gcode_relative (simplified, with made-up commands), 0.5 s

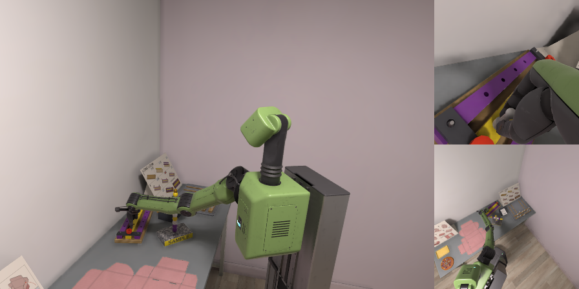R 503 -637 67, 1 0 -100, 9 -100 1, 0, tips 14 37 124, 16 56 126, 7 45 63, -10 42 56. Base. Camera 420 694 895, -26 -93 -26, -97 25 6

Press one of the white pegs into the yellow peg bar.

G91 G1 X0.2 Y1.1 Z-4.3 A-0.3 B-0.2 C1.3 S0.5
M100 (thumb) 0.3 -1.0 0.5
M100 (ring) 0.0 1.3 -0.6
